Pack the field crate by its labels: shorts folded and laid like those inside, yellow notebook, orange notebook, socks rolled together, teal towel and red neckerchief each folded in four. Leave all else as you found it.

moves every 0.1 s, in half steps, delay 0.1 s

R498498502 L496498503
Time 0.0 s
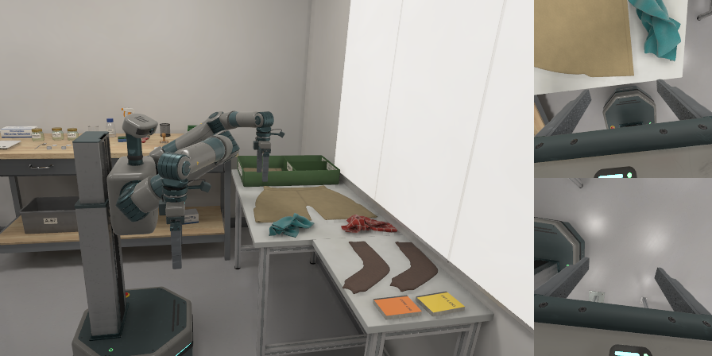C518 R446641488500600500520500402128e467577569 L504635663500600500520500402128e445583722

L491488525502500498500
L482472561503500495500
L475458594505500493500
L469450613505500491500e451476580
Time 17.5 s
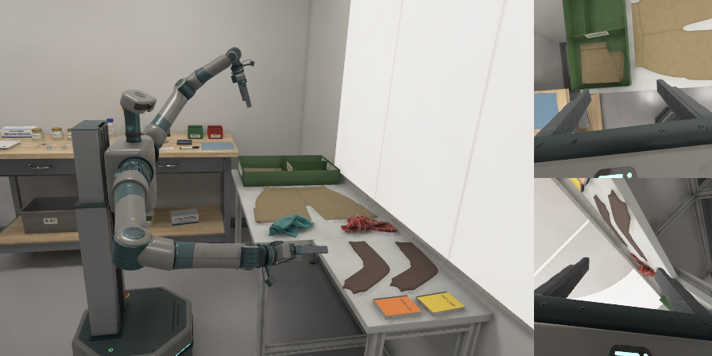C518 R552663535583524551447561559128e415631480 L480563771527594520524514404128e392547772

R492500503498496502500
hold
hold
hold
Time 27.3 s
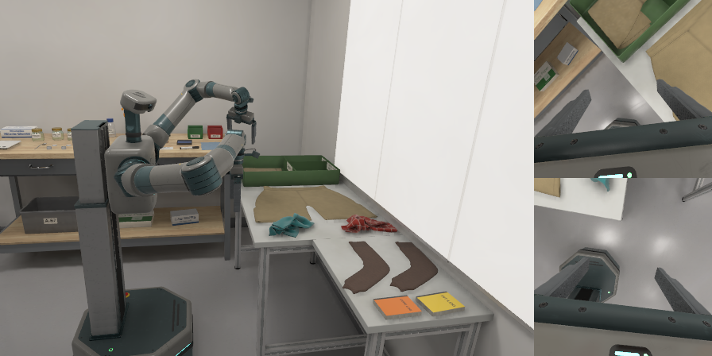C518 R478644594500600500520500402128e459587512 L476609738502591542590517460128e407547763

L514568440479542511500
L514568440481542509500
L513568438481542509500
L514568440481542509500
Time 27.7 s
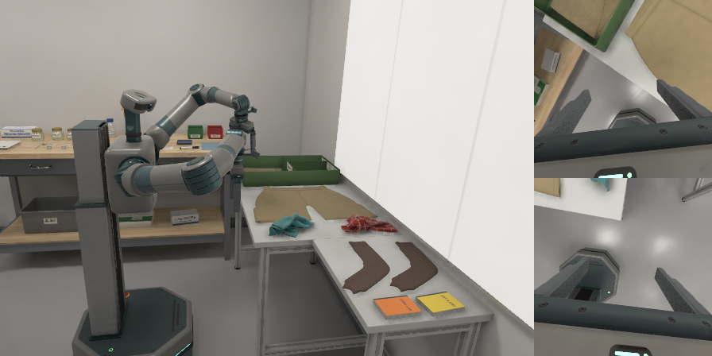C518 R478644594500600500520500402128e459587512 L479622727505595529574516435128e413554766

L514568440481542509500
L514568440479542509500
L511568438479542509500e537546503
L511568438479542509500
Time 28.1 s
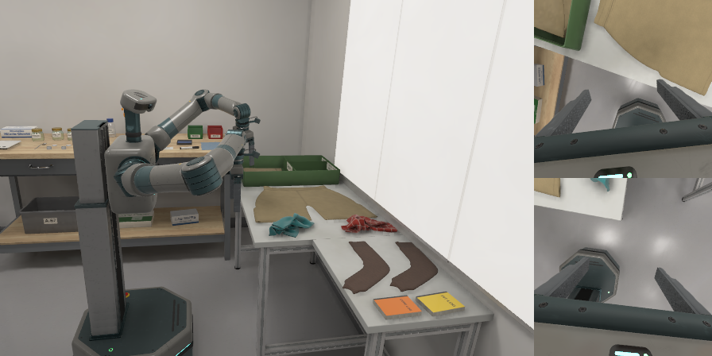C518 R478644594500600500520500402128e459587512 L481632718505598519558512419128e418560767

L511568438481542509500
L511566438481542509500
L510566440481542509500
L510562442481540509500
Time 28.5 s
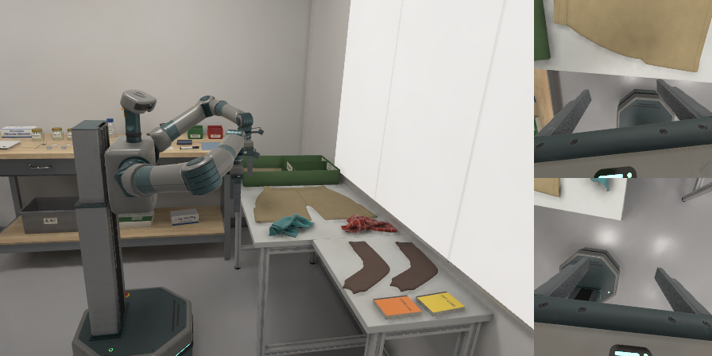C518 R478644594500600500520500402128e459587512 L483645706502600506533505406128e426570766

L506544459487528506500
hold
hold
L498500498498502498500
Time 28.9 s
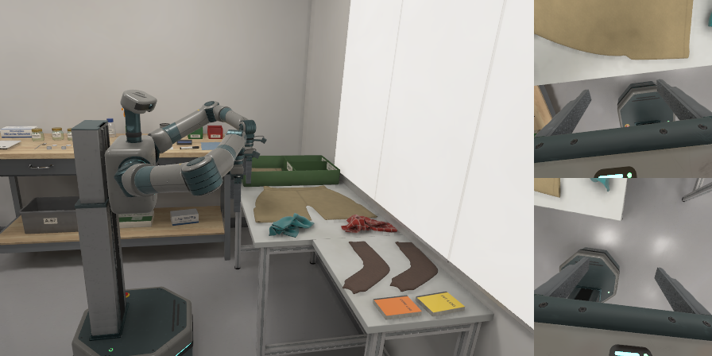C518 R478644594500600500520500402128e459587512 L484651701500600500521501402128e430575766

hold
hold
hold
hold
hold
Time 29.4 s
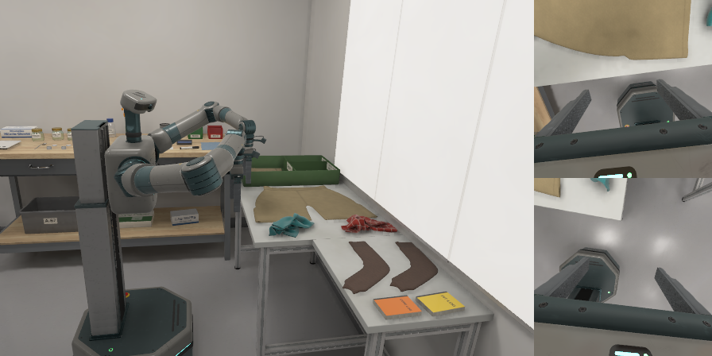C518 R478644594500600500520500402128e459587512 L484651701500600500520500402128e430575766

B503506500
B509515500
R499498506498500500500 B516526500
R501498510 B521536501
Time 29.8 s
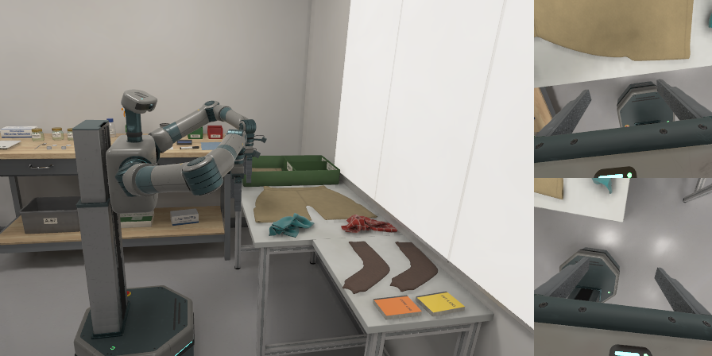C518 R479644598500600501520501402128e460587515 L485650704500600500520500402128e431575769

B526545501
B529551500
L496498501500500500500 B532555500
B533557500
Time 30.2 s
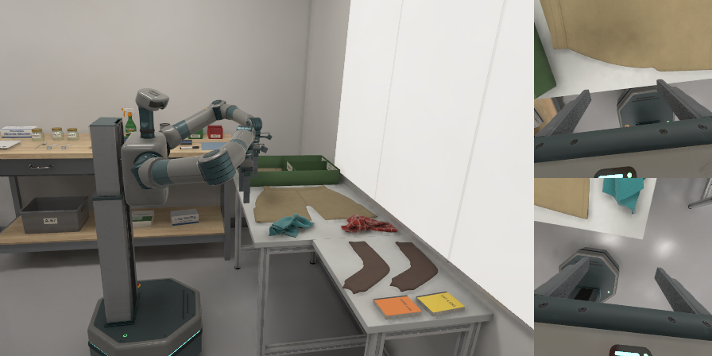C518 R487644621500600500520500402128e467586536 L493651727500600500520500402128e437576789

B532556501
L498498500 B530553501
B528548501
B524541500
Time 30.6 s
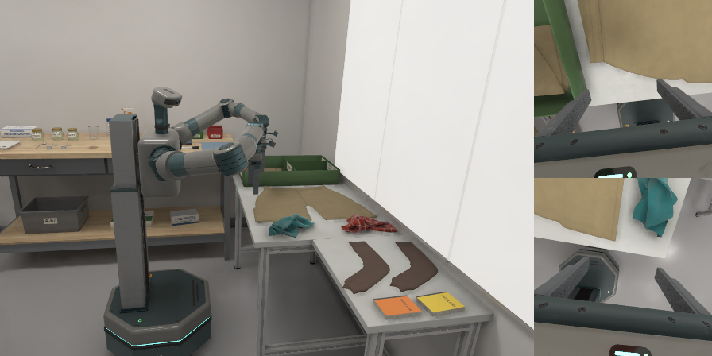C518 R496644647500600500521500402128e476586562 L501651753500600500521500402128e445575815

B519532500
B513522500
B506511500
hold
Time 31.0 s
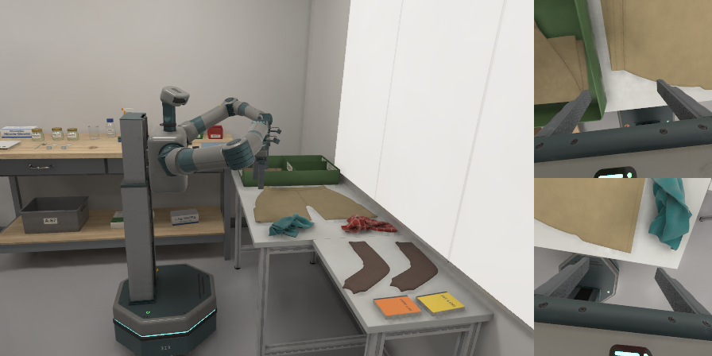C518 R500644661500600499521499402128e481586578 L506651767500600499521499402128e451575831

hold
hold
hold
hold
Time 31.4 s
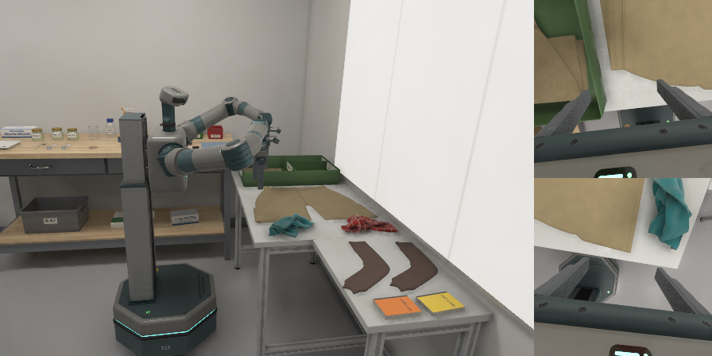C518 R500644660500600500520500402128e481586578 L505651766500600500521500402128e451575832

hold
hold
hold
hold
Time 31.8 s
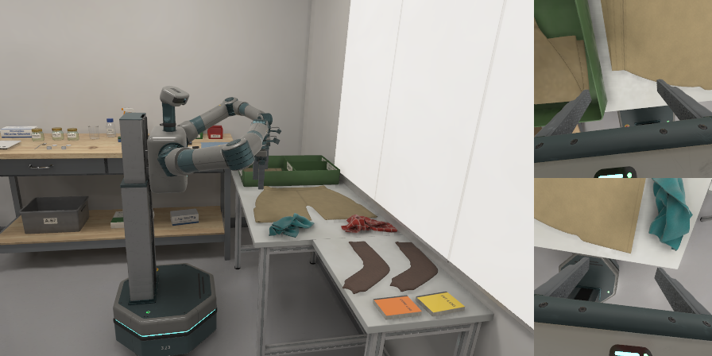C518 R500644660500600500521500402128e481586578 L505651767500600500521500402128e451575832

hold
R498528502500500500460 L504522501500500500460
R501556504500500500460 L510546501500500500460
R501580504500500500460 L516566500500500500460
R503586504 L518570499500500500463
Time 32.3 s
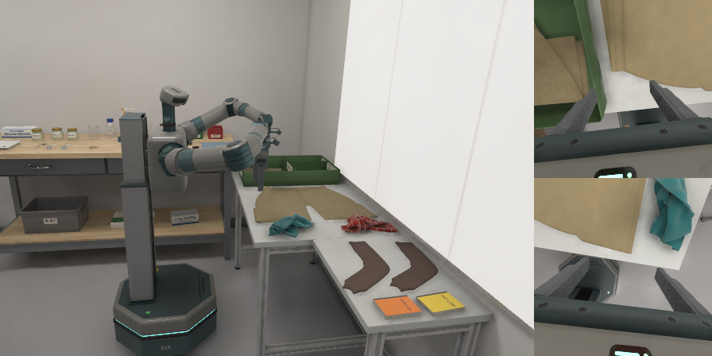C518 R500647660500600500521500402128e482588578 L506654767500600500521500402087e452577832

R501588504 L518570499
R501588504500500498460 L516570500e523538493
R501588504500500498462 L516570500e523536491
R501588504 L516572500
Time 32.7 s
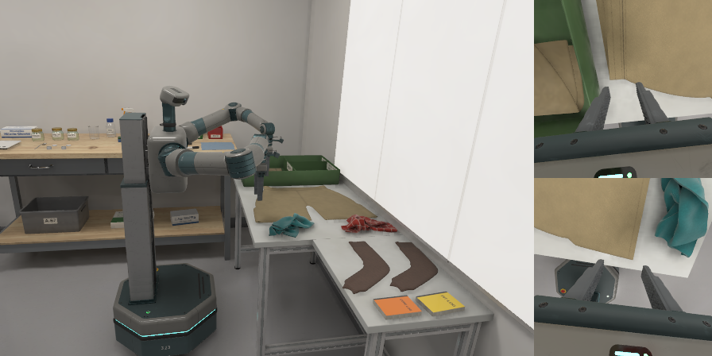C518 R501664661500600500520500402050e484598578 L510667766500600500521500402050e457585830

R501588504e510538503 L518572499
R501584504 L516568500
R501558504 L512546498
R498530502
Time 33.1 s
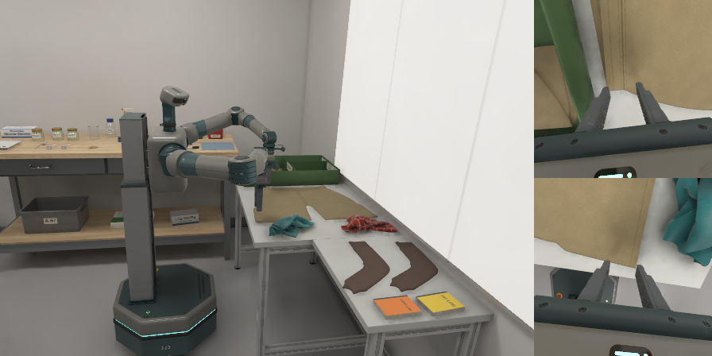C518 R501679662500600499520499402050e486604579 L513679766500600500521500402050e460591829

L500506500
hold
hold
hold
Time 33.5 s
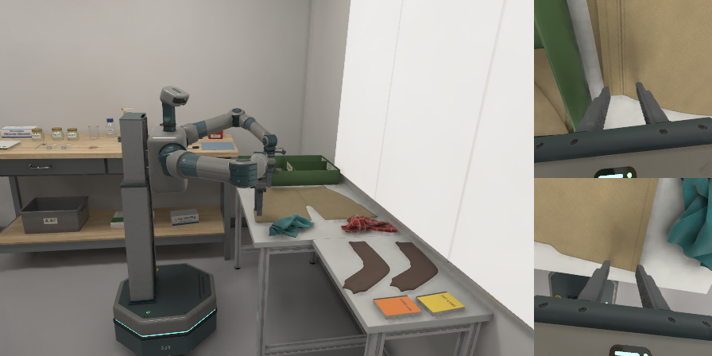C518 R501681662500600500520500402050e486604579 L514681766500600500521500402050e460592829

hold
hold
L498498502
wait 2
R498508500 L498508502
R498518500 L498518500
R498526500 L498526500
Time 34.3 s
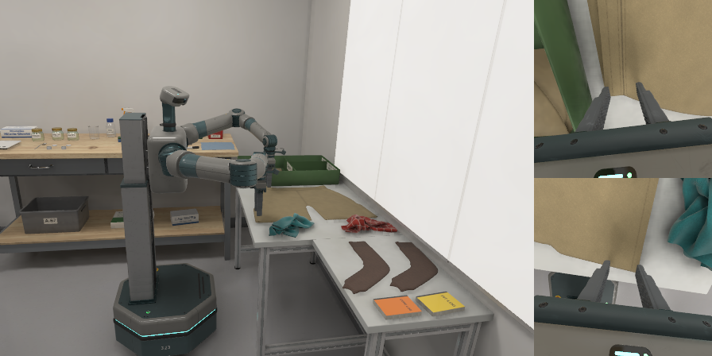C518 R501682662500600500520500402050e486604579 L514682766500600500521500402050e460592829

R498528502 L498528500
R498528502 L498528500
R498526502 L498526500
R498518500 L498518500
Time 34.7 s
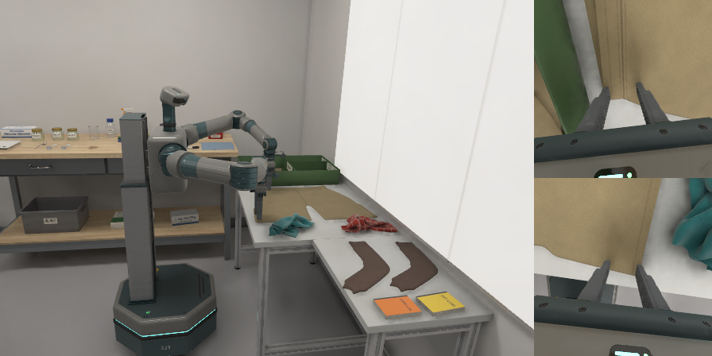C518 R501687662500600500520500402050e487607579 L514687766500600500521500402050e461595829

hold
hold
hold
R498502500 L498502500
R498506500 L498506500
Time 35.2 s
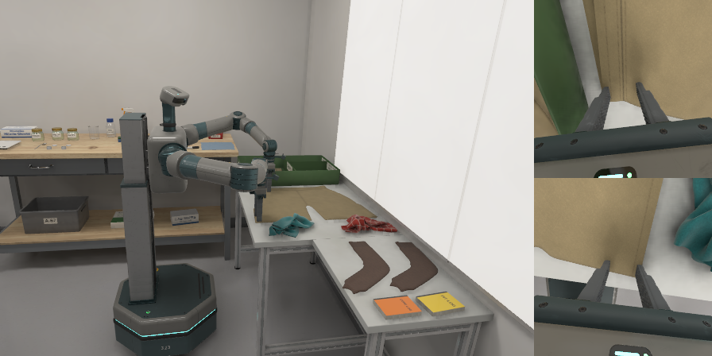C518 R501689662500600500520500402050e487608579 L514689766500600500521500402050e461596829

R498506500
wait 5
R498500500
hold
hold
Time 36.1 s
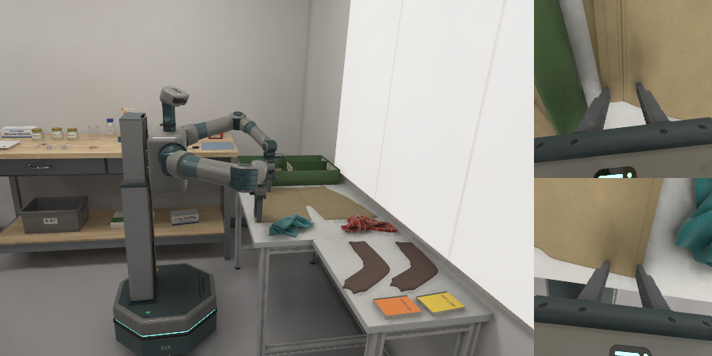C518 R501690662500600500520500402050e487609579 L514689766500600500521500402050e461597829

R498504500 L498504500
R498506500
R498508500
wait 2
R498506500500500502494 L498504500500500500494
hold
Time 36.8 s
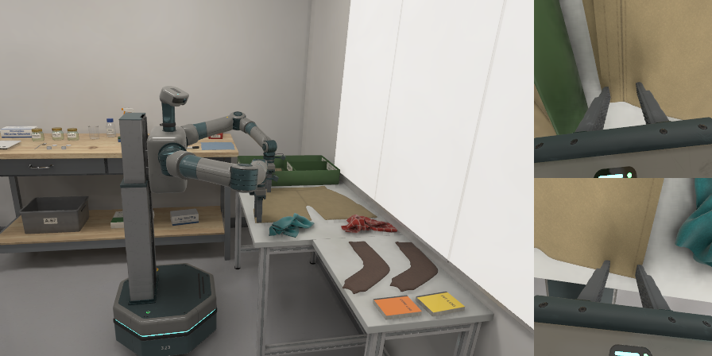C518 R501690662501600500520499402050e487609579 L514689766500600500521500402050e462597829

hold
L498504500498500500497
hold
hold
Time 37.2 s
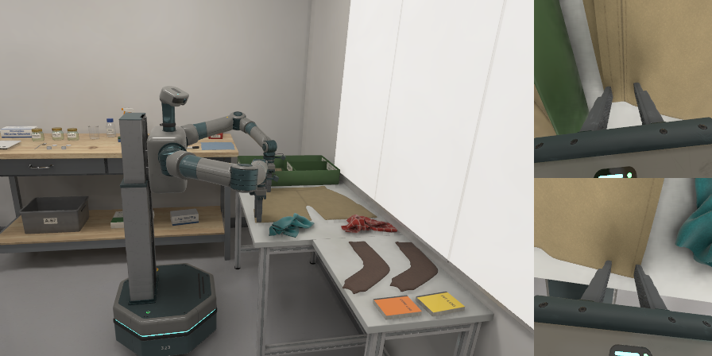C518 R501690662500600500520500402044e487609580 L514689766500600500521500402042e462597829

hold
R498506500500500500494 L498504500500500500496
hold
hold
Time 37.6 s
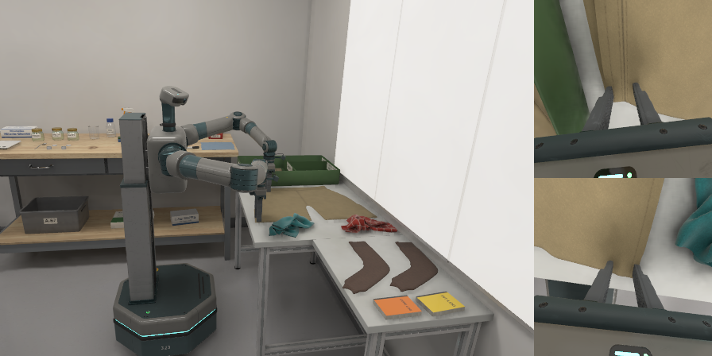C518 R501690662500600500520499402038e487609580 L514689766500600500521500402038e462597829

hold
R498506500500500500494 L498504500500500500494
Le502498498
R498506498500500502497
hold
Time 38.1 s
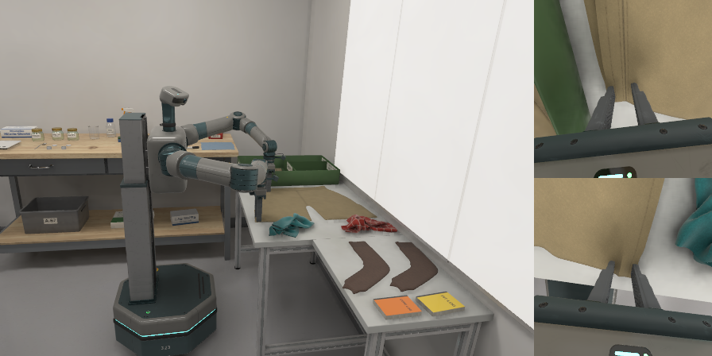C518 R501690662501600500520499402030e487609580 L514689766500600500521500402032e462596828

hold
hold
R498506500500500500496 L498504500498500500494
hold
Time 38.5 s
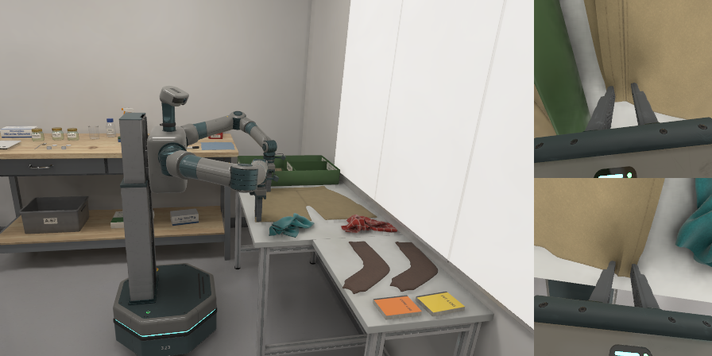C518 R501690662500600500520500402030e487609579 L514689766500600500521500402032e462596828

hold
hold
R498506498500500500494 L498504502500500500493
hold
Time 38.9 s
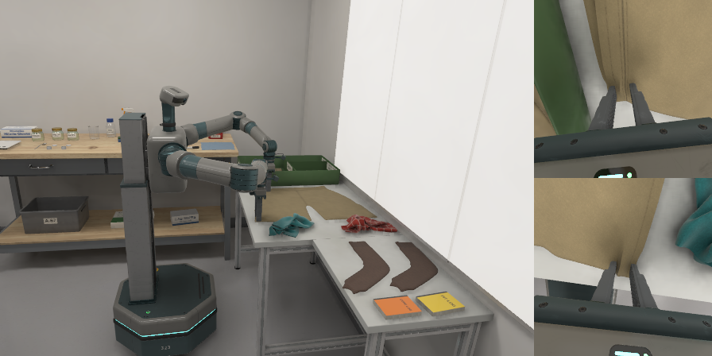C518 R501690662500600500520500402026e487609580 L514689766500600500521500402027e462596829

R498506498500500500497
hold
R498506500500500502496 L496504503500500500494
hold
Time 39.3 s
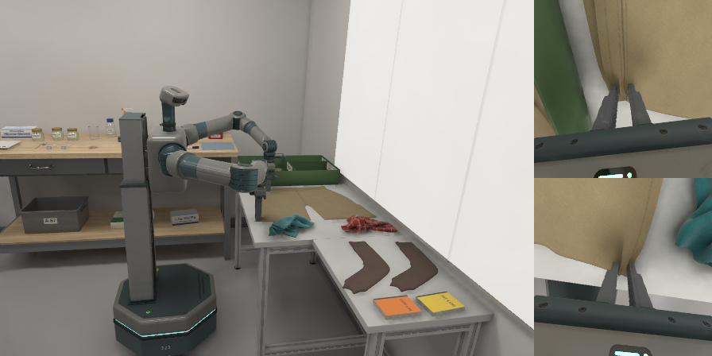C518 R501690662501600500520500402018e487609579 L514689766500600500521500402020e462596829

R498506498500500502493 L496506503502500500492
R498506498500500500493 L496506503502500500492
R498506498500500500495
R498506498500500500495
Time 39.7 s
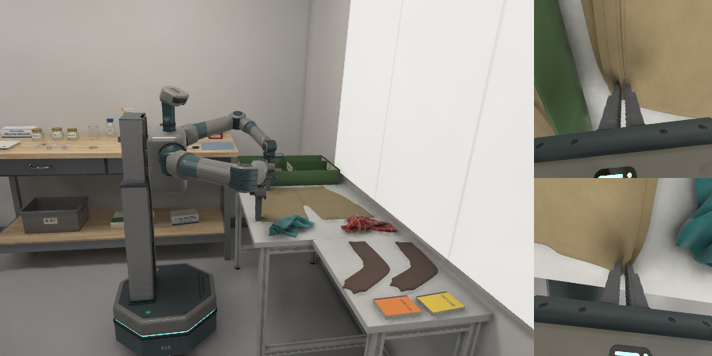C518 R501690662500600500521500402004e487609579 L514689766501600500521499402008e461596829

hold
hold
hold
R498506498498500502490
hold
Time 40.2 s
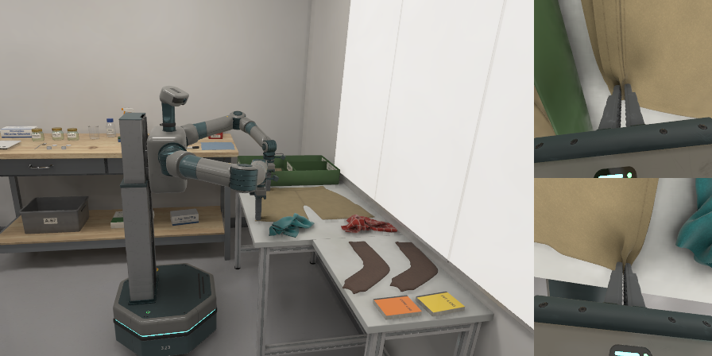C518 R501690662501600501521500402003e487609579 L514689766501600500521499402008e461596829

hold
hold
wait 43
R502482500 L501492506
R506456501 L503478506
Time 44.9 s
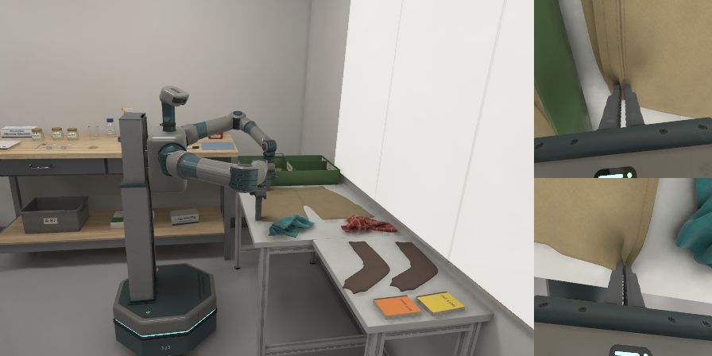C518 R501690662500600500521500402003e487609579 L514689766501600500521499402008e461596829

R508432503 L505464505
R510420503e499454504 L505454503
R511418505 L505450503
R513418504 L507452505
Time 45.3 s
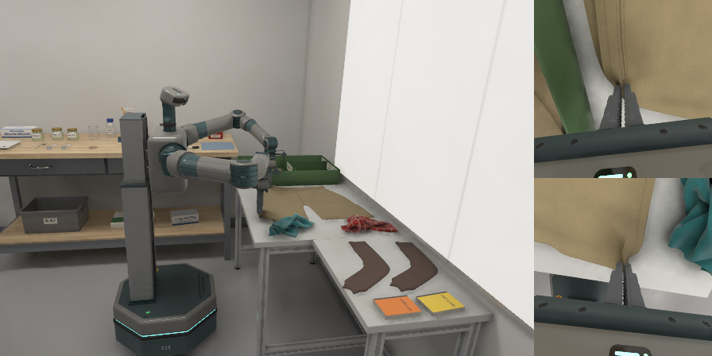C518 R503680663500600501521501402003e487605580 L515684766500600499521499402006e461594829

R529412508 L513452506
R546404512 L519450505e504478487
R560398514 L523448507e504474485
R565396515 L523448507
